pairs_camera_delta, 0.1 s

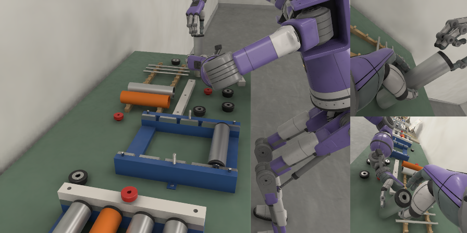R 101 -377 1316, 8 93 35, -50 34 -79, 57, tips 15 10 124, 23 83 125, 7 83 125, -10 40 65. L 108 -273 1349, 22 -36 91, 97 4 -22, 42, tips 15 -17 124, 21 -73 125, 4 -74 125, -12 -74 121. Base. Camera 1345, 1 -86 -51

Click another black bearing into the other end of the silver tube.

R: position x=-21 y=-8 z=+8 rotation rx=+1.7 ry=+0.1 rz=+1.8 grip=+1 thumb thumb_x=+0 thumb_y=-1 thumb_z=+0 index index_x=+0 index_y=+0 index_z=+0 middle middle_x=+0 middle_y=+1 middle_z=+0 ring ring_x=+0 ring_y=+0 ring_z=+0 | L: position x=+0 y=-9 z=-5 rotation rx=-0.1 ry=-0.1 rz=+0.0 grip=-15 thumb thumb_x=-2 thumb_y=-24 thumb_z=-5 index index_x=-1 index_y=+14 index_z=-3 middle middle_x=+0 middle_y=+7 middle_z=-2 ring ring_x=+0 ring_y=+4 ring_z=-1 | base forward=+0 left=+0 turn_left=+0.0
